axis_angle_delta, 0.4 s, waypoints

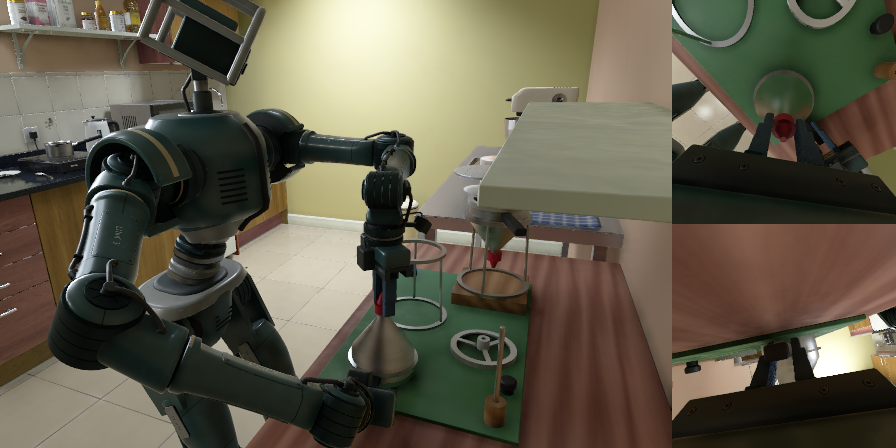R 445 -166 25, -10 86 -50, -99 -11 1, 20. L 435 -67 139, 0 0 -100, 67 -74 0, 29. Base. Camera 669 -773 533, -40 86 -31, 91 41 -3

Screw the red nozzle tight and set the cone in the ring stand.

right position: 0.0 0.0 0.0; rotation: -0.13 0.54 0.83 0.3; gripper: 0.0
left position: -0.1 0.0 -0.2; rotation: 0.00 0.01 -1.00 45.2; gripper: 2.3
base: 0.0 0.0 0.0
